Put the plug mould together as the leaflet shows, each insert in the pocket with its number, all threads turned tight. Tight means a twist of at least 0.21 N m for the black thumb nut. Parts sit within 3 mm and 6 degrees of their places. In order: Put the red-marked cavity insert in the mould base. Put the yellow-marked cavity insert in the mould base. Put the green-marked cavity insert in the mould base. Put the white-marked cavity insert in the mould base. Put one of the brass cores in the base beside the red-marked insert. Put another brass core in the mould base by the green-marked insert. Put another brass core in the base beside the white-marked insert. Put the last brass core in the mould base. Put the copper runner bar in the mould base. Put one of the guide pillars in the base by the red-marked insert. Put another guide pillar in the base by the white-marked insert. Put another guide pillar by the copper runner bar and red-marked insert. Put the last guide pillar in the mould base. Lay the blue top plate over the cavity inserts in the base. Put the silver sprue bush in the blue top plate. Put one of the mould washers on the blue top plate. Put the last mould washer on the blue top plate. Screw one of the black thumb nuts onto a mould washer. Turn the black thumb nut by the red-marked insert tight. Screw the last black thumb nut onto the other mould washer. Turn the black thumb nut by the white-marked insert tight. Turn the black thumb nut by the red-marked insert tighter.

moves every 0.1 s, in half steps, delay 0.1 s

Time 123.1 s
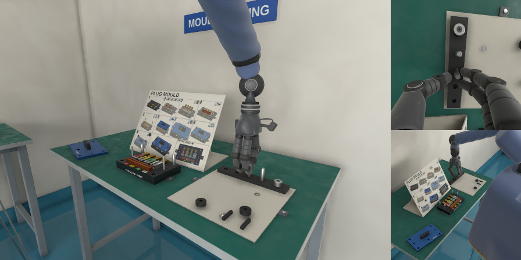C515 R544577422499600492436493424017t500479676i515519679m485519678e493442346

hold
Rt500505500i500494499m500496500
hold
Ri500494500m500496500
Rt500505500i500495500m500496500
Ri500495500m500496500
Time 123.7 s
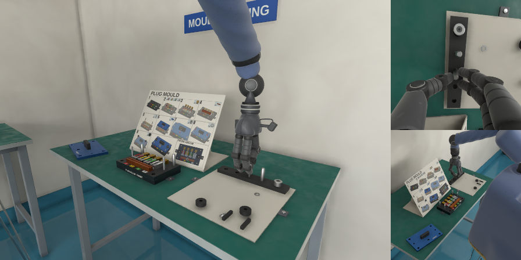C515 R544577422499600492436493424008t500484676i515514678m485515678e493442346

Rt500499500i500500499m500496500
Ri500500499m500496500
Rm500496500
Rm500495500
Rt500503499i500498499m500500499
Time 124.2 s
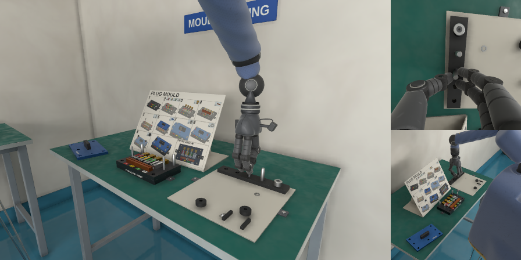C515 R544577422499600492436493424005t500483677i515513678m485509678e493442346

Rt500507498i500496499m500498499
Rt500509497i500494498m500497498
hold
Ri500492497
Rt500505498
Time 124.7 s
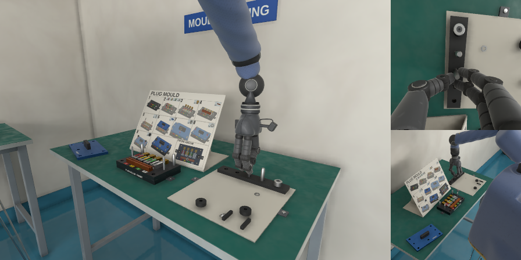C515 R544577422499600492436493424000t500487676i515513678m485506676e493442346

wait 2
R498482499
R496466500
R486456504500496500500
R471454507500490500500
R446458512498480499500
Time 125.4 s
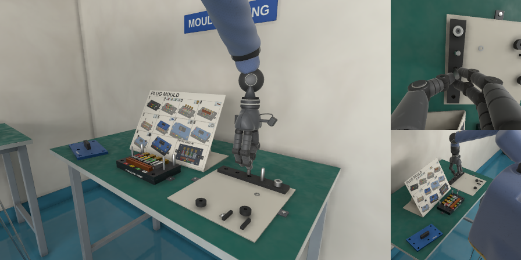C515 R543572423499600492437494423000t500487676i515513678m485505676e492439345

R422462519498470499500
R403466524500462500500
R394470524499460502500
R392474523499458502500e495472502
R394478524499458502500e494474506
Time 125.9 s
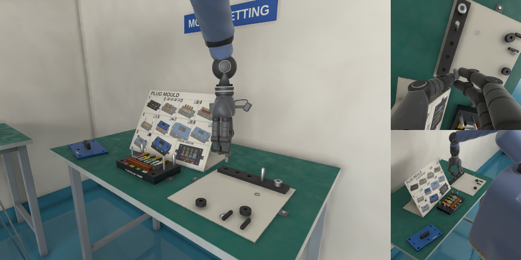C515 R522563427502600492461494408000t500487676i515513678m485505676e491430341

R389480524501458503500e495478509
R391482525501458503500
R390484527499458502500
R389488524499458502500
R389488524499458502500
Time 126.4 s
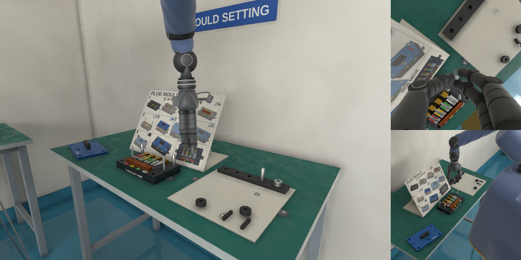C515 R493559434505600493499493400000t500487676i515513678m485505676e489423344

R389490524499458502500e495486538
R391492525502458501500e493486542
R390494527502458501500
R388498526499458502500
R392504523499460502500
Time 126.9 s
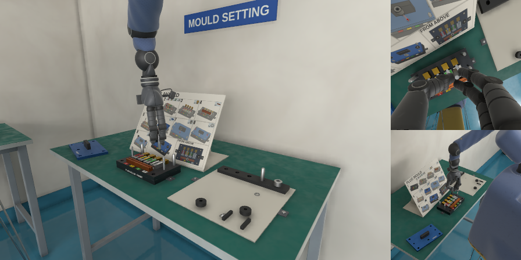C515 R461557441508600496542493409000t500487676i515513678m485505676e487418359

R392510523501460503500t500504499i500491497
R392514523501458503500e490508569
R402522522500462500500
R419530520500470500500
R450534512499482502500
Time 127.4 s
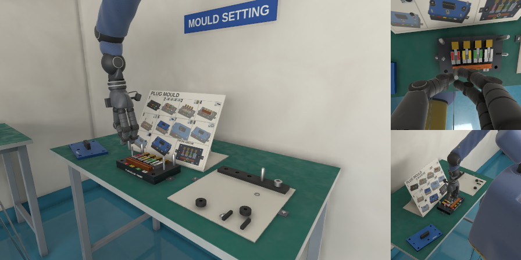C515 R436561446508600499570493429000t500487676i515512678m485505676e485419376

R475530505501490503500
R489516499
R496504498
hold
hold
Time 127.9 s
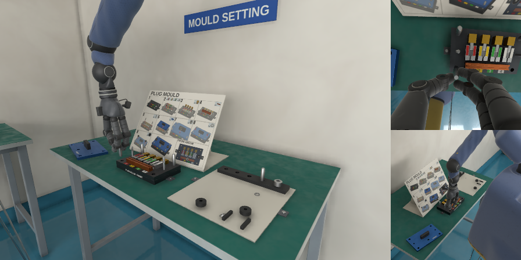C515 R429567447507600500576494435000t500487676i515512678m485505676e485425382

R499504502
R502510501502500501500
R504514500504500502500
R503514499
R500512500
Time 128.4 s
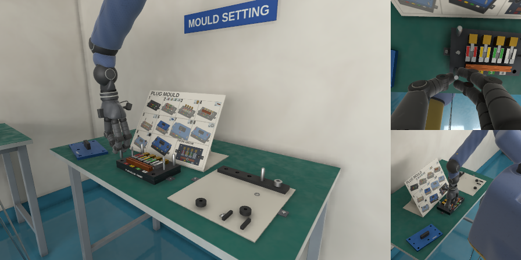C515 R430570448507600501576495435000t500487676i515512678m485505676e486427380

R497510501
R497508501
R497508501
R498508499
R498508499
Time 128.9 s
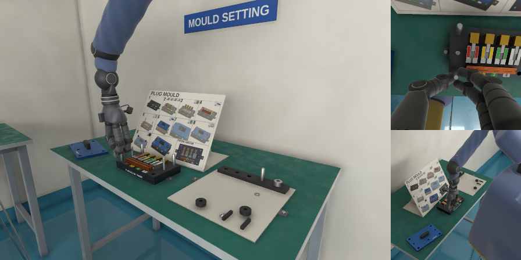C515 R430573447506600501576496435000t500487676i515512678m485505676e486431380

hold
hold
hold
R497498501t500503499i500495498
Rt500501500i500499500
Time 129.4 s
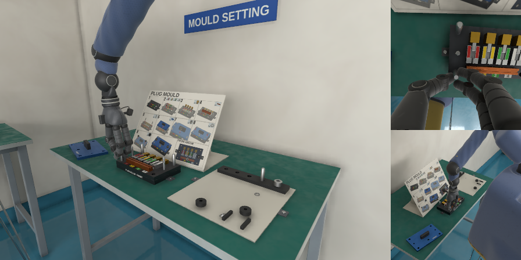C515 R430574447506600501576496435000t500487676i515512678m485505676e486431380

Rt500498500i500502500m500502500
Rt500497500i500503500m500503500
Rt500496499i500503499m500505500
Rt500495500i500505500m500509501
Ri500504500m500509502
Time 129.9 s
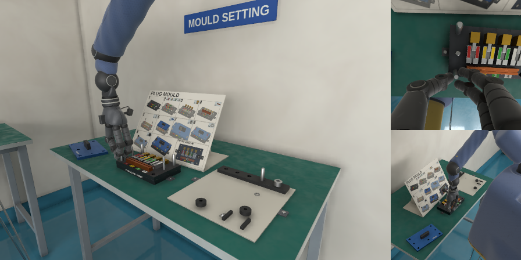C515 R430574447506600501576496435005t500484676i515515678m485508676e486431380

Ri500502500m500508502
hold
hold
Rm500502500
hold
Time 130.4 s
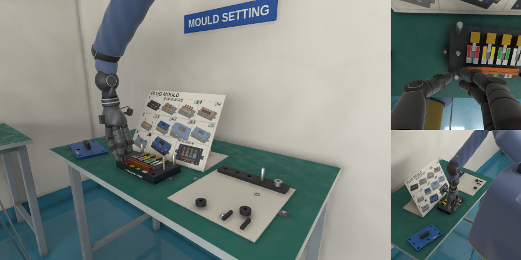C515 R430574447506600501576496435015t500480677i515519678m485518678e486431380

hold
R497482501500502500500t500499500i500501500e499486493
R503464499e497472485
R519444494500508500500e499458463
R540432490500516500500e502450442
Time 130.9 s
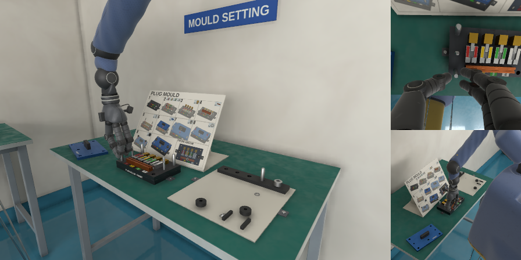C515 R431571447506600501576496435017t500479677i515519678m485519678e486428379

R568434484500526500500
R589448478497534501500
R601462473497538501500
R604474472498538499500
R606484473498540499500e506496430
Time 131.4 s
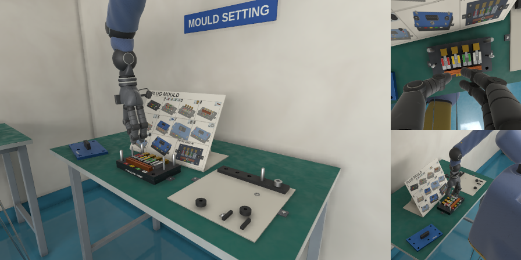C515 R450556442506600499557496418018t500479677i515520678m485519678e487418360

R607488474499540497500
R606492473497540496500
R605498470496540498500
R607502471498540499500
R606502473499540497500e504516468
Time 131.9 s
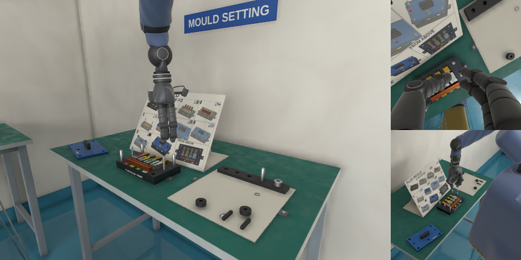C515 R482554434504600495519494402018t500479677i515520678m485519678e489420342

R607504471499540497500e503512474
R605506470499540497500
R605510470498540499500
R604512472498540499500
R603514474499538497500
